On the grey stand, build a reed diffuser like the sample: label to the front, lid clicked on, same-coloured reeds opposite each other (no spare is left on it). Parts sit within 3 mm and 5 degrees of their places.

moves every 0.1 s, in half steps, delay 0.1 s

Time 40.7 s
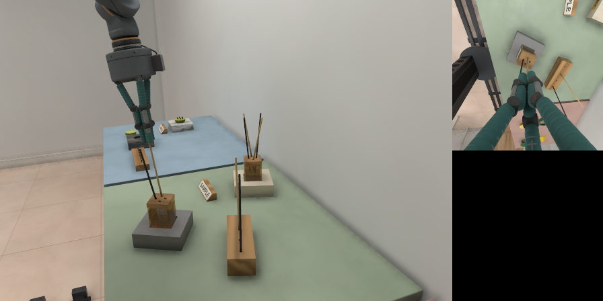C522 R454568436514598489550503587003e433470393

R507538493
R506528495
R502520497502500501500
R501514498
hold
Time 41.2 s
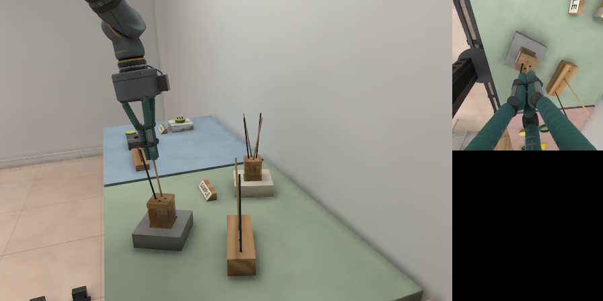C522 R456577435513599490550502587003e435473394

hold
R501502498499500502512
hold
hold
hold
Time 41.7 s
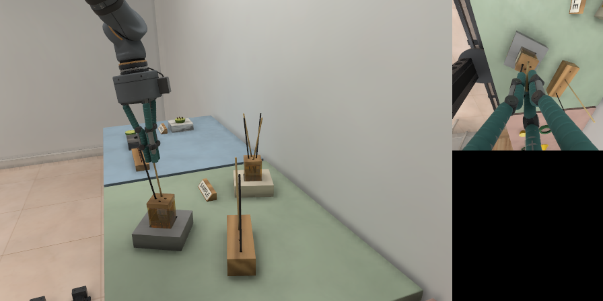C522 R456577434512599490550503587012e435473394

hold
hold
hold
R498486503
R495466507
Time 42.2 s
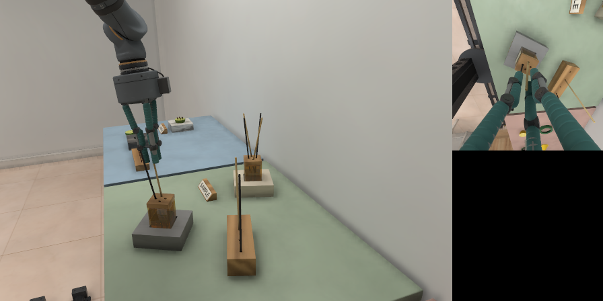C522 R456576435512599490550503587018e435472394

R491440509
R493424507500500500506
R509434501502500501500
R533454491
R572480475504500505500
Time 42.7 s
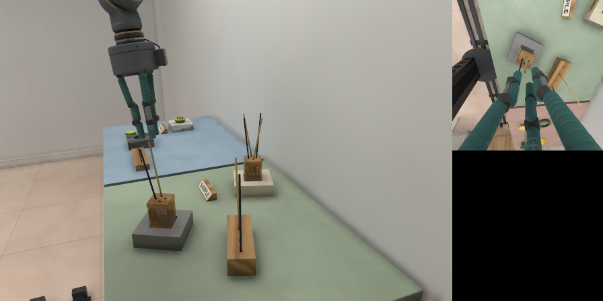C522 R458559435512599491550502587024e435464389

R600500463504500508500
R616508454506500509500
R617508456507500507500
R616508457507500507500
R612506459507500507500
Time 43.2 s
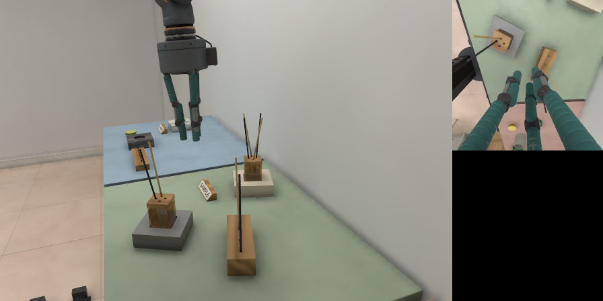C522 R488560424504600497550501587024e455468380

R597506463507500505500
R577506471505500503500
R550504481503500502500
R530502489
R514500498
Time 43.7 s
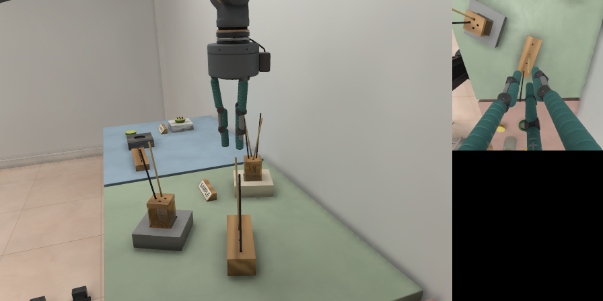C522 R506562417500600501550499587024e466474375

hold
hold
hold
R496512499
R493526500500502497500
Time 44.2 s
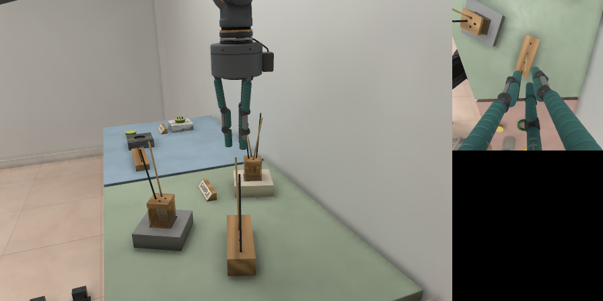C522 R507563417501600501550499587024e467475375

R494542501501502496500
R497554500501500496500
R500560500
R501556498
R501542498
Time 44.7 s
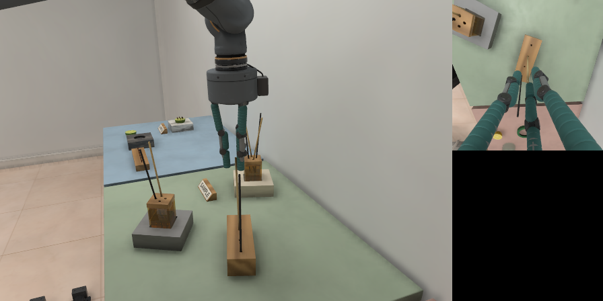C522 R506577417503600500550498587024e468480376

R500526500
R500512500
hold
hold
R500500500500500500476
R500500500
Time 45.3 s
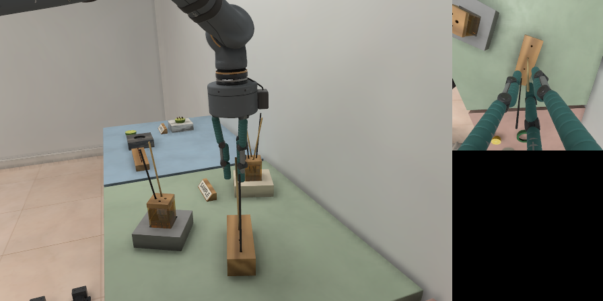C522 R506580417503600501550498587024e468482376

hold
hold
hold
hold
hold
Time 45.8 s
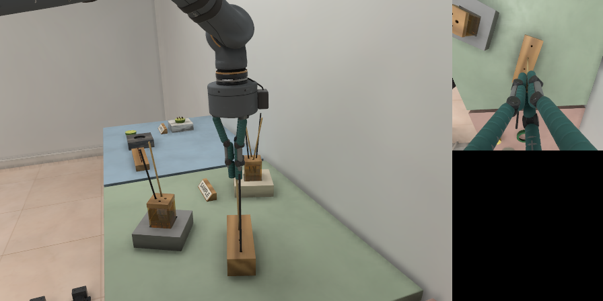C522 R506580417503600501550498587003e468482376

hold
hold
hold
R500486500
R500466500
R497438500
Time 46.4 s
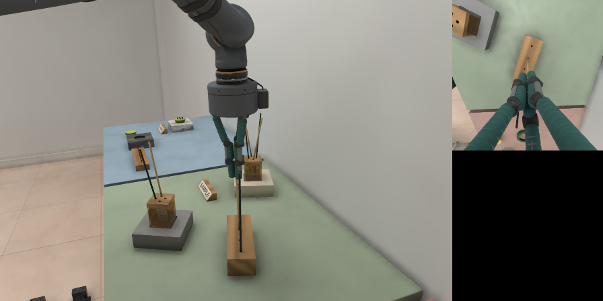C522 R506578417503600501550498587003e468480376

R490416500
R464410502502500504500
R436420504504500508500
R406442505508500513500
R385462507510500517500e459444468
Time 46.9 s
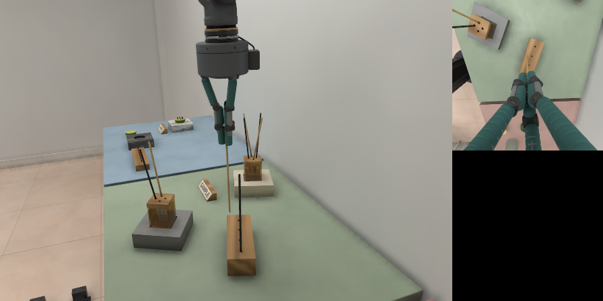C522 R496557417500600504550496587003e460462370

R385472507508500516500
R396476505508500516500
R418488505508500513500
R439504506505500511500
R467516506
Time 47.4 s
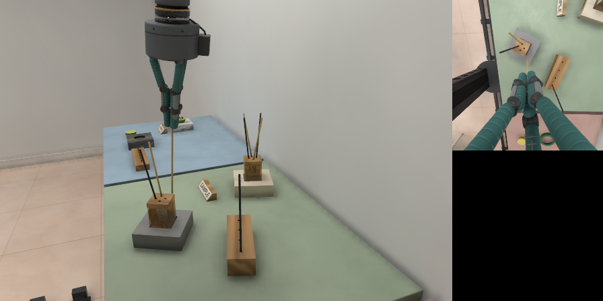C522 R469551419488599513550495586003e450453365

R488522504
hold
R500504500
hold
hold
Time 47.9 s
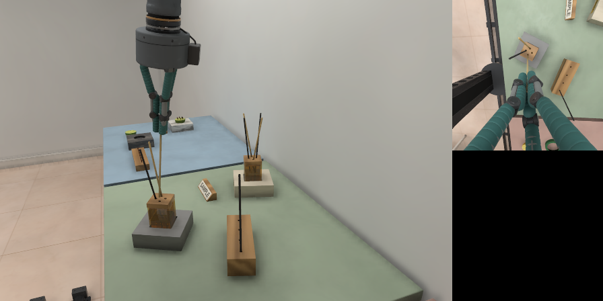C522 R466554420486598513550496586003e450454366

R500504503
R500510503
R500512503
R499512502
R497512500
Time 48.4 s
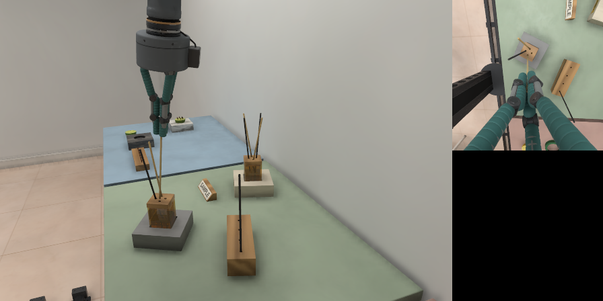C522 R466556420486598513550496586003e450455367

R496514502
R496520502
R495530504
R495540504
R493546507
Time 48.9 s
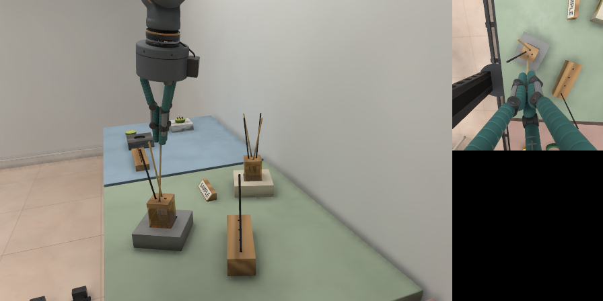C522 R465562421486598513550496586003e451458370

R493550507
R493548507500500497500
R494538505
R494528505
R495520504
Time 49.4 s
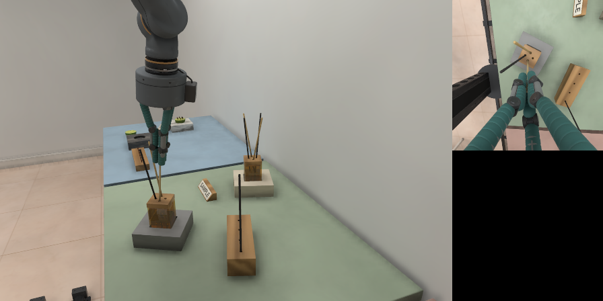C522 R463574423487598512550496586003e452463374

R497512500
R500506500
hold
R500502500498500499500
hold
